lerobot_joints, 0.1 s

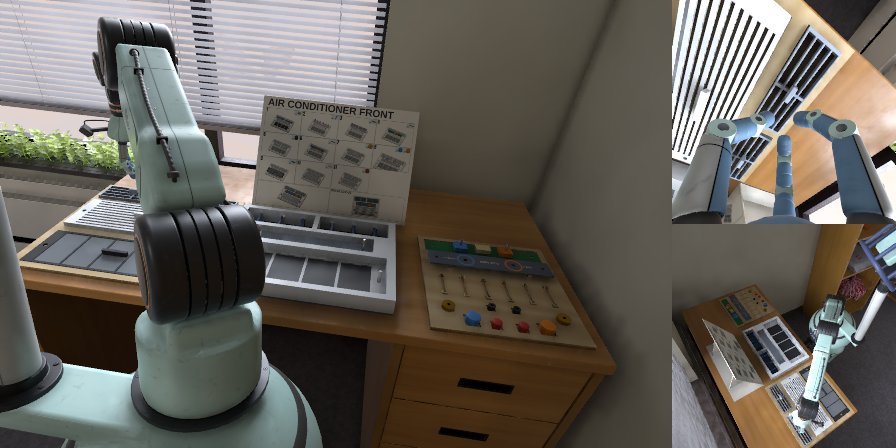R joints -40 52 50 -8 70 38, 496 421 90, 0 -1 -100, 100 7 0, 26, tips 0 -21 147, 18 11 147, -18 11 146. Torso joints 193. Base. Camera -364 -177 562, 84 7 -54, 13 -99 7
{"j1.pos": -39.5, "j2.pos": 52.4, "j3.pos": 50.3, "j4.pos": -7.6, "j5.pos": 69.6, "j6.pos": 37.9, "grip.pos": 19, "thumb_x.pos": 0.0, "thumb_y.pos": -21.3, "thumb_z.pos": 146.8, "index_x.pos": 18.1, "index_y.pos": 10.6, "index_z.pos": 146.8, "middle_x.pos": -18.3, "middle_y.pos": 10.9, "middle_z.pos": 146.3, "t1.pos": 193.4, "forward.pos": 0.0, "left.pos": 0.0, "turn_left.pos": 0.0}

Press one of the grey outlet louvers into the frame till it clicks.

{"j1.pos": -40.3, "j2.pos": 56.5, "j3.pos": 44.8, "j4.pos": -7.2, "j5.pos": 70.1, "j6.pos": 42.0, "grip.pos": 19, "thumb_x.pos": 0.0, "thumb_y.pos": -21.4, "thumb_z.pos": 146.8, "index_x.pos": 17.8, "index_y.pos": 11.1, "index_z.pos": 147.0, "middle_x.pos": -17.9, "middle_y.pos": 10.8, "middle_z.pos": 146.4, "t1.pos": 193.4, "forward.pos": -0.1, "left.pos": 0.0, "turn_left.pos": 0.0}
